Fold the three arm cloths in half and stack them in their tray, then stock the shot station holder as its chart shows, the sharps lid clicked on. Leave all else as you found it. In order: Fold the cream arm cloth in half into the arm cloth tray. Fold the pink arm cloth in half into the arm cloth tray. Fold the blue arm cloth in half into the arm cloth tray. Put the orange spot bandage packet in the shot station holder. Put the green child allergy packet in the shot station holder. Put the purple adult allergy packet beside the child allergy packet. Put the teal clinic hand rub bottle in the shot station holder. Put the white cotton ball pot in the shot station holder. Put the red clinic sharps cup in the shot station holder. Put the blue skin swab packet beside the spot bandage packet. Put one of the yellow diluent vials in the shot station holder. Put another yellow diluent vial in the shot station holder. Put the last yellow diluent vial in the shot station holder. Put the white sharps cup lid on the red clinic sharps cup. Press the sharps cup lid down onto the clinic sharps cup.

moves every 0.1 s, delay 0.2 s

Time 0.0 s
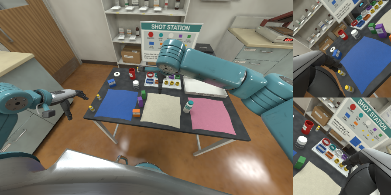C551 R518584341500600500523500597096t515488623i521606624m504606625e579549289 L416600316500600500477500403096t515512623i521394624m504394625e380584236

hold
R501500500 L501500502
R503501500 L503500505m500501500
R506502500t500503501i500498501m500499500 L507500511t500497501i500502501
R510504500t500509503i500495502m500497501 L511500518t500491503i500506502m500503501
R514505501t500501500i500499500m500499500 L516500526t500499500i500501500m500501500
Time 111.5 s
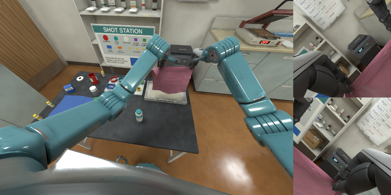C551 R563580374502596526506474596000t515537626i521550626m505550627e592571279 L522581379506597526479526406000t514462626i522451625m506452625e465579304

Le497499503
Le487494510
L500499500e479487516
Le476483517
Le477480517
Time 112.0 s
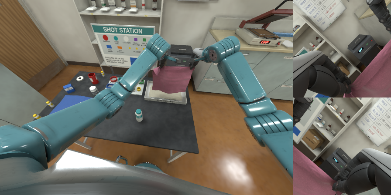C551 R563580374502596526506474596000t515537626i521550626m505550627e591571279 L522581379505596526479526406000t514462626i522451625m506452625e463578306

Le478478516
Le480476515
Le482475513
L499500500e487481509
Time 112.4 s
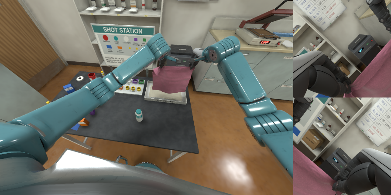C551 R563580374502596526506474596000t515537626i521550626m505550627e592571279 L522581379505596526479527406000t514462626i522451625m506452625e454570313

Le494491504
hold
hold
hold
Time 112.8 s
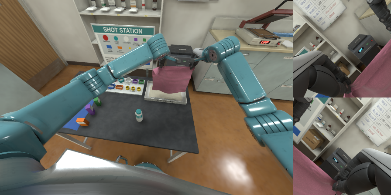C551 R563580374502596526506474596000t515537626i521550626m505550627e592571279 L522581379506596526479526406000t514462626i522451625m506452625e449562317

R500500498 L500500498
R500500496 L500500496
R500501493 L500501493
R500501490 L499501490
R500501487 L499501487
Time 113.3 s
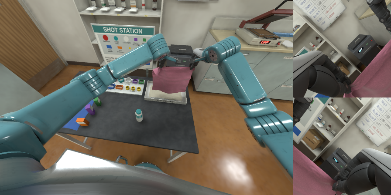C551 R563580373502596526506474596000t515537626i521550626m505550627e592571279 L522581377506597526479526406000t514462626i522451625m506452625e448563317

R499501484 L499501484499500500500
R499501480 L499502480
R499502477 L499502477
R499502475499500500500 L499502474
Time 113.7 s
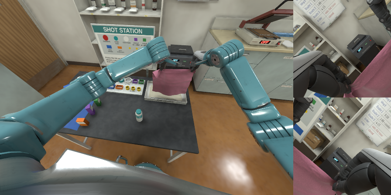C551 R563580367502596526506474596000t515537626i521550626m505550627e594574276 L522581372506597525479526406000t514462626i522451625m506452625e447565316

R499504474 L499503474
R499508477 L499508477
R500512482 L499513482499500500500e495507497
R499518487498500500500 L499518487
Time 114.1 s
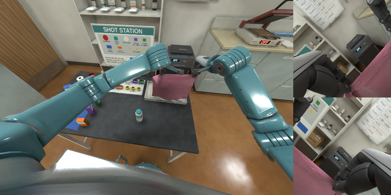C551 R563582356502597526506474596000t515537626i521550626m505550627e598577271 L521582361506597525479526406000t514462626i522451625m506452625e445568315

R499522489 L499522489498500501500
R498523488498500500500 L499523487
R498521485498500501500 L498521484498500500500
R498519481498500501500 L497519482498500500500
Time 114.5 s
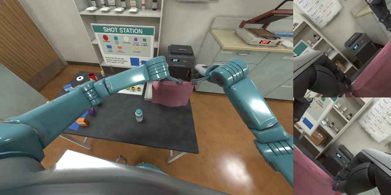C551 R562590351502597524506476597000t515537626i521550626m505550627e600582265 L521590355505597523479524405000t514462626i522451625m506452625e443572313

R497517479498500500500 L497517480497500501500
R497517478497500500500 L497517478497500501500
R497517478497500500500 L497517478
R497517478497500500500e506506484 L497517478498500500500
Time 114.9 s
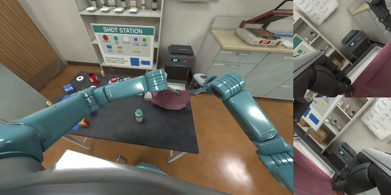C551 R561597343501598522506478597000t515537626i521550626m505550627e601587258 L520598347505598520479521405000t514462626i522451625m506452625e442577310

R497517479e506505484 L497517479498500501500
R498517479498500500500 L497517479497500501500
R497517478497500500500 L497517478e497508493
R497517478497500500500 L497516478498500501500
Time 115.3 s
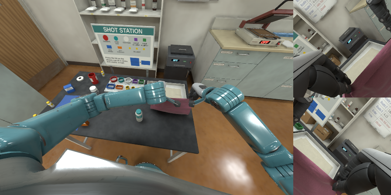C551 R560604335501598519506481598000t515537626i521550626m505550627e604589252 L519604339504598518479519404000t514462626i522451625m506451625e440582307

R497517478 L497517478498500501500
R498517479498500500500 L498517478497500500500
R498517479497500500500 L498517479497500500500
R497518479497500501500 L497518479
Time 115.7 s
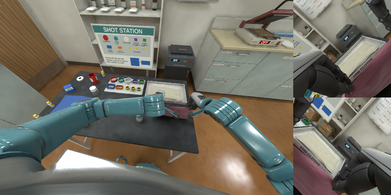C551 R559612324501599515506485599000t515537626i521550626m505550627e605592244 L517613329504599515478515404000t514462625i522451625m506451625e439586304

R497518479498500500500 L497518480498500501500
R497518480498500500500 L497519479497500501500
R497518480497500500500 L497518480e497508492
R498519480497500500500 L497519480498500501500
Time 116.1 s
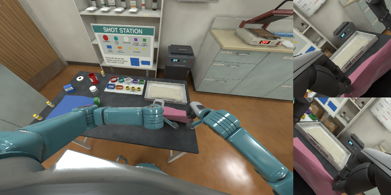C551 R557619315501599512506488599000t515537626i521550626m505550627e606594236 L516620320503599511478512403000t514462625i522451625m506451625e438591299

R497519480498500500500 L497519480498500501500
R497519480498500500500 L497519479497500501500
R498519479497500500500 L497518479497500500500
R498518480 L498517481498500500500
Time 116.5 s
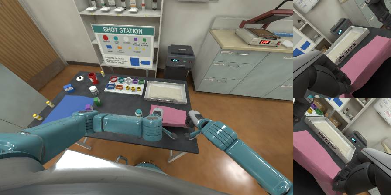C551 R556626308501600509506491599000t515537626i521550626m505550627e607595229 L515627312502600509478509403000t514462625i522451625m506451625e437595295

R497516482498500500500 L498517482498501501500
R498514484498500501500 L498515484
R498512487498500501500e503498491 L498512487498500500500
R499510489e502498494 L498510489
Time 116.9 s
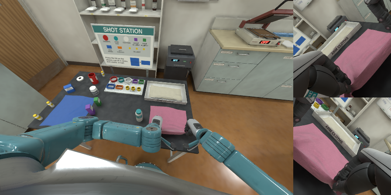C551 R555634299501600506506494600000t515537626i521550626m505550627e607596222 L514634304501600505478505403000t514462625i522451625m506451625e436599290

R499508492499500500500 L498508492
R499506494499500500500 L499505494e500500500
R500504496 L499503496499500500500
hold
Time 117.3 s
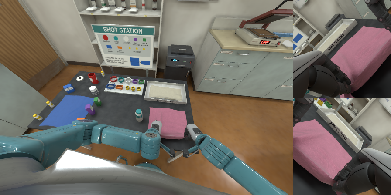C551 R555638294500600504506496600000t515537626i521550626m505550627e608595218 L513639299501600504478504403000t514462625i522451625m506451625e435601287

L500501500
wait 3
R500501501 L500501500
R500503502 L500503501
R500506502 L500506502
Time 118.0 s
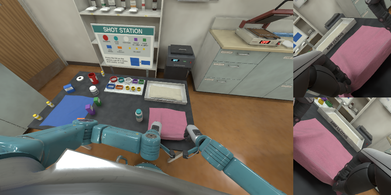C551 R555639293500600503506497600000t515537626i521550626m505550627e608595218 L513640298501600503478503402000t514462625i522451625m506451625e435600288

R501508502 L500508503501500501500
R501507502 L500507502
R500505502t505538481i497476488m501485491 L500505501i496524487m499509494
Rt503527488i499487494m500493495 Lt504474488i497514493m499502497
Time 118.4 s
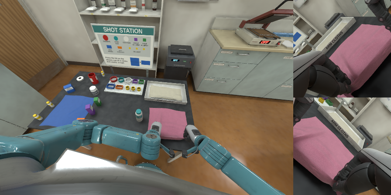C551 R555641294500600503506497600000t515537626i521550626m505550627e607596218 L513642299501600504478504403000t514462625i522451625m506451625e435601287

Rt501503496i500506499m500510498 Lt503498497i499494500m500488500
Rt499485499i500520500m501519500 Lt502519500i499479501m500480501
Rt499482500i498521500m500522501 Lt502523501i498478501m501484500
Ri498517500m500515500 L500500500t501519501i498481499m500488500
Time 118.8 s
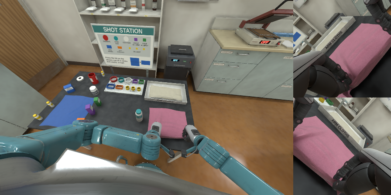C551 R555642295500600503506497600001t516539624i523554625m504555625e607596218 L513643299500600504478504403000t513458623i524448625m504443625e435601287

Rt500493500i499506500m500506499 Lt500507500i499492499
Rt500498500 Li499497500
hold
hold
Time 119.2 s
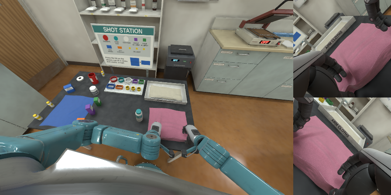C551 R555642295500600503506497600036t515521624i521573625m504572625e607596218 L513643299500600504478504403036t515479624i521427625m504428625e435601287

Rt500501500 Li500501500
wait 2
R500498500 L500498500
R500496501 L500496501
R501492502 L500492502
R501488502 L500488503
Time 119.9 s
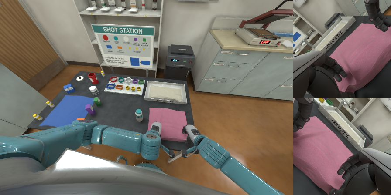C551 R555642295500600503506497600035t515522624i521572626m504572625e607596218 L513643299501600504478504403036t515479624i521428625m504428625e435601287

R501486505 L500486505500499500500
R501486508500501499500 L499486509500498500500
R502491514499502500500 L497490516499497500500
R504496519499503500500 L494494522498496500500
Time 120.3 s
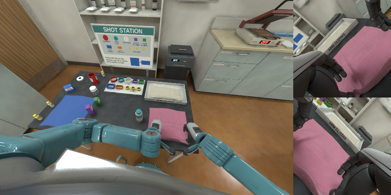C551 R555637296500600503507497600035t515522624i521572626m504572625e607596219 L513638301501600504479504402036t515479624i521428625m504428625e436600288

R505499521498503500500 L493498524498496500500e494492509
R504500520498503500500 L493500523499496500500
R503501517 L495500519499497500500
R502501512500502500500 L496500514499498500500
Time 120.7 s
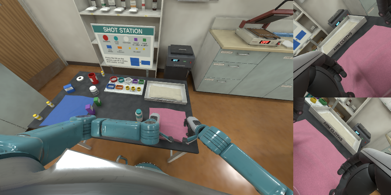C551 R557635304501600501511499599035t515522624i521572626m504572625e605597226 L511636309500600501484501401036t515479624i521428625m504428625e434598291

R502500508 L497500510500498500500
R501500505500501500500 L498500506
R501500503
hold
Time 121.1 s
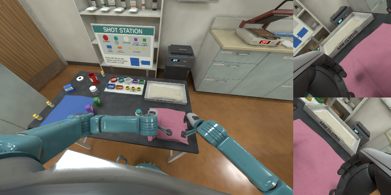C551 R558636308500600501513499599035t515522624i521572626m504572625e603598230 L509636315500600500487500401036t515479624i521428625m504428625e433596293

R500500500 L500500500
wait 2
R500502500 L500502500
R500504500 L500504500
R500508500 L499508500499500501500
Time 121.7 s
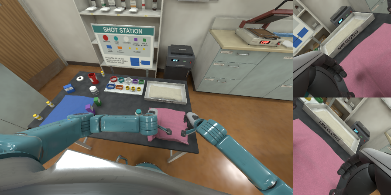C551 R558636309500600501513499599035t515522624i521572626m504572625e603598230 L509636315500600501487501401036t515479624i521428625m504428625e433596293

R500511500 L499511500
R501515500 L500515500
R501518500e501500498 L500517500
R501517500499499500500e501500499 L499517500
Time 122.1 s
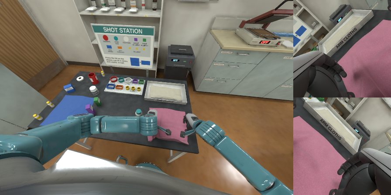C551 R558639309501600500513500599035t515522624i521572626m504572625e603598229 L509639315500600500487500401036t515479624i521428625m504428625e432597292

R501513500 L499514501
R500509500 L499509500
R500506500 L499505500
L500503500
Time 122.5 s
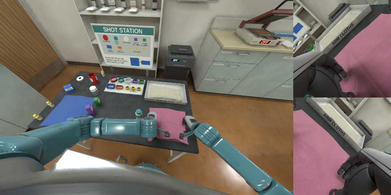C551 R558646309501600499512500599035t515522624i521572626m504572625e603599229 L509646315500600500487500401036t515479624i521428625m504428625e432598290

hold
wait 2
R500501500 L500500500
L500502500
R500502500 L500503500
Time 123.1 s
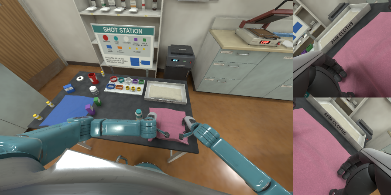C551 R558647309501600500512500599035t515522624i521572626m504572625e602599228 L509647315500600500487500401036t515479624i521428625m504428625e432598290

R500503500 L500504500
R500503500 L500503500
R500503500 L500503500
R500503500 L500504500
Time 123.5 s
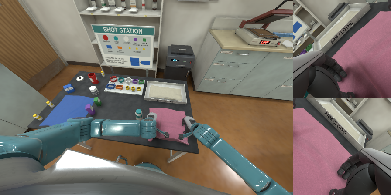C551 R558648309501600500512500599035t515522624i521572626m504572625e602599228 L509648315500600500487500401036t515479624i521428625m504428625e432599290

R500504500 Lt500499500m500500501
hold
hold
hold
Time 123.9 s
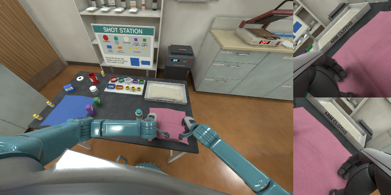C551 R558648309501600500512500599035t515522624i521572626m504572625e602599228 L509648316500600500487500401036t515479624i521428625m504428625e432599290

Rm500500501 L499503500m501500501
R500503499t500505500i500495500m500496501 Lt500495500i500504500m500505500
hold
Rt500506500i500494500m500495500 L500503499t500495500i500504500m500505500
Rt500505500i500494500m500494500 Lt500495500i500504500m501500500
Rt500506500i500494500m500499500 Lt500495500i500504500
Rt500506500i500494500m500499499 Lt500494500i500504500
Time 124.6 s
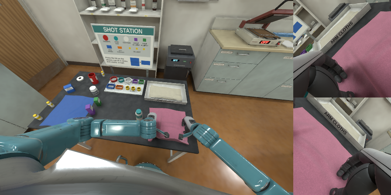C551 R558648309501600500512500599029t515524625i521567626m504570626e602599228 L509648316500600500487500401031t515477625i521432625m504430626e432599290

Rt500506500i500494500 Lt500494500i500504500
Rt500507500i500494500 Lt500494500i500504500m500501500
Rt500507500i500494500 Lt500496499i500505500
Rt500502499i500493499 Lt501498499i500505500
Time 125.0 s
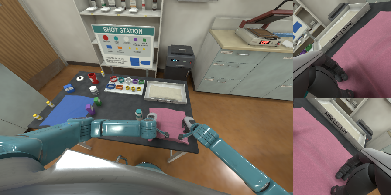C551 R558648309501600500512500599021t515529625i521560626m504570626e602599228 L509648316500600500487500401026t515474625i521436625m505429625e432599290

R501503501i500493499 Li500505500
Ri500494499 Li500505500
Ri500495499 Lt501498500i500506500
Rt501509498m500498500 Li500506500
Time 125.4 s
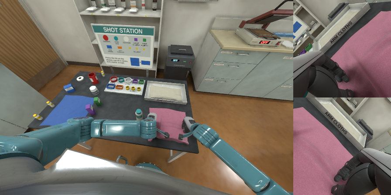C551 R558648309500600499512501599015t515530625i521552625m504569625e602599228 L509648316500600500487500401022t514473625i521442626m505429625e432599290

Rt502522493i499490495m500494498 L499504499
R501503500t504533486i498484491m500490496 Lt501486496i499511495m500505498
Rt504530485i497483490m500490496 Lt502473490i499519491m500510497
R500502500t506525487 Lt504466485i498522488m500513496
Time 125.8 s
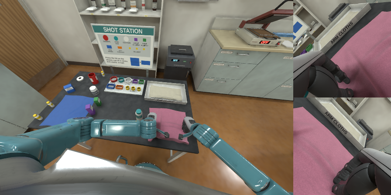C551 R558648309500600499512500599009t515533624i521547624m504568625e602599228 L509648316500600500487500401019t515472625i521446627m505430625e432599290

Rt507520490 Lt504474488
R500503500t507515493i498487493m501495499 Lt505475488
Rt507516492 L501503500t506476488i498519490m500503499
Ri498486493m501494499 Li498520490
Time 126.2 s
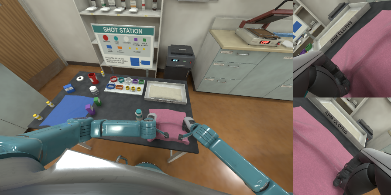C551 R558649309501600500512500599000t511551618i520541621m504561622e602599228 L508648316500600500487500401000t513459621i520453624m505442622e432599289

Rt507517491i498485491 L501503499t507477489m500504499
Rt507518491m500493498 Li497519490
R500504499i498484491 Lt507476489i498519489m500505499
Lt507476488i497520489m500506499
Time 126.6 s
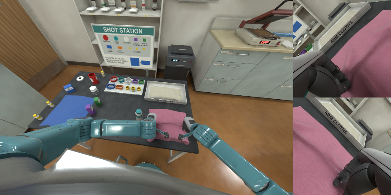C551 R558649309501600500512500599000t511550618i520541622m505560623e602599228 L509649316500600500487500401000t511456620i520455624m504443622e432599289

Rt508519490 Lt508476488i497517490
Lt508476488
Lm501508498
hold
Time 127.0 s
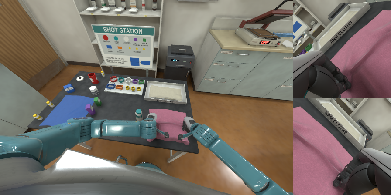C551 R558649309501600500512500599000t511550619i520540622m504559623e602599228 L509649316500600500487500401000t511453620i520460622m504442623e432599289

Lm501508497
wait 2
R500503499
R500501499 L499501500
R500499499 L499499500
R500496499i498485491 L499496500
R500492499500501501500m500493497 L500492500
R500490500t508519490 L500489500
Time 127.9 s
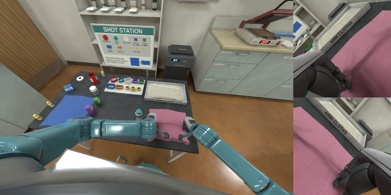C551 R558648309501600500512500599000t511550619i520540622m504559623e602599228 L509648316500600500487500401000t511453620i520460622m504442624e432599289

R500489501 L501489500
R501489501 L500490500
R500490500499500500500 L500490500
R500492500t508519490 L500491500
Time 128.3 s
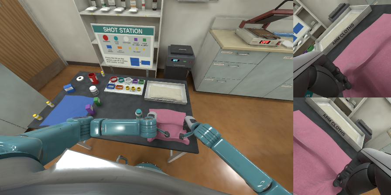C551 R558645309500600500513500599000t511551619i520540622m504557623e602599228 L509645315500600500487500401000t511452620i520460621m504442624e432598290

R500494500 L500494500
R500496500
L500499500
L500499500
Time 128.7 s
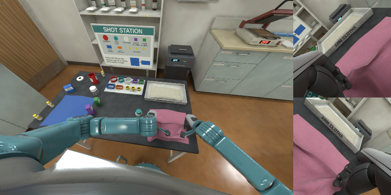C551 R558641309500600499513501599000t511551619i520540622m504557623e603598229 L508641315500600500487500401000t511452620i520461621m504442624e432598291

hold
hold
R500499500 L500499500
R500498500 L500498500
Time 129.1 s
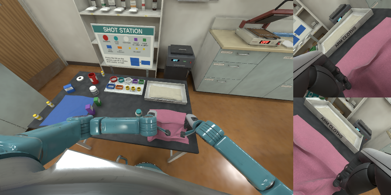C551 R558640309500600499513501599000t511551619i520540622m504558623e603598229 L509640315500600500487500401000t511452620i520461621m504442624e432598291

R500495501 L500496500
R500493501 L500493501
R500491501 L500490501
R500489500 L500488501
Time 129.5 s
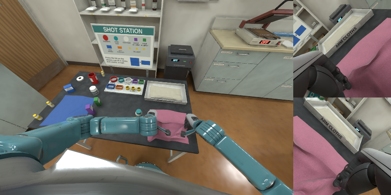C551 R558639309500600499513501599000t511551619i520540622m504558623e603598230 L508639315500600500487500401000t511452620i520461621m504442624e432598291

R501486500 L500486500e501495506
R501483501 L501485500
R500482501 L501483501
R500482501 L500481501
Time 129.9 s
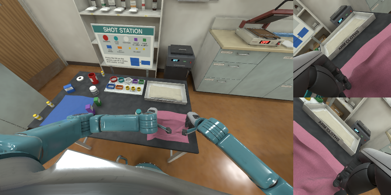C551 R558634309500600499513501599000t511551619i520540622m504558623e604597231 L509634316500600500487500401000t511451620i520461621m504442624e432596293

R500481501 L500481501
R500481501 L500481501
R500481501 L500481501
R500481501 L500481501
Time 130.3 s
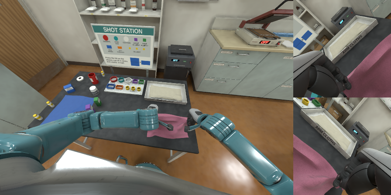C551 R558626310500600499513501599000t511551619i520540622m504558623e604596234 L509626316500600500487500401000t511451620i520461621m504442624e434595295

R500481501501500500500e503495510 L500481501e504493508
R500480502 L501481501
R501481501 L501481502
R501481501 L500481501
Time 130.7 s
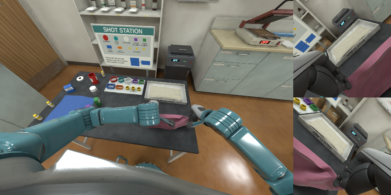C551 R558618310500600500513500599000t511551619i520540622m504558623e605595237 L509618317500600500487500401000t511451620i520461621m504442624e436593298

R500482501 L500482501
R500483501 L501483501500501500500e502485514
R500485501 L501485501e499475521
R500487501 L500487501e498473522
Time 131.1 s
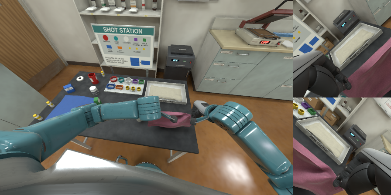C551 R559610311500600500513500599000t511551619i520540621m504558623e605593241 L509610317500600500487500401000t511451620i520461621m504442624e438590300

R500489501 L499490501e499480516
R500492500 L499492501e500486510
R500494500 L500494500e500491505
L501496500e500495503
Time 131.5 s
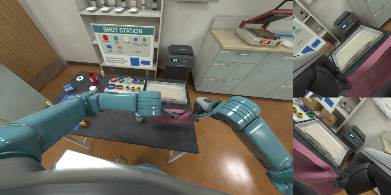C551 R559605311500600500513500599000t511551619i520540621m504558623e605592245 L509605317500600500487500401000t511451620i520461621m504442624e438581308

Le500498502
R500500501 L500500500
hold
hold
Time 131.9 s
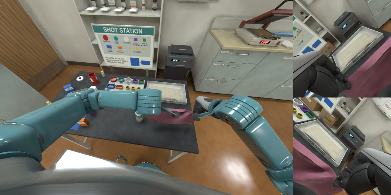C551 R559604311500600500513500599000t511551619i520540621m504558623e605591246 L509604318500600500486500401000t511451620i520461621m504442624e438578310

hold
hold
hold
hold
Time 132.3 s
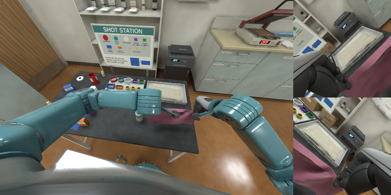C551 R559604311500600500513500599000t511551619i520540621m504558623e605591246 L509604317500600500486500401000t511451620i520461621m504442624e438578310

hold
Rt508519490
hold
hold
